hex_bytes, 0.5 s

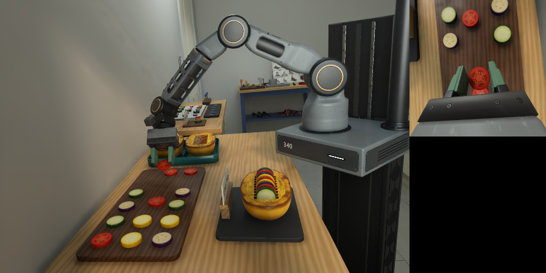R -165 319 905, -5 77 -64, -100 0 7, 43. Base. Camera 1253, -3 27 96, 100 10 0

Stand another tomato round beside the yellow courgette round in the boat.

4998CF2FB7F01C67F8908800800800
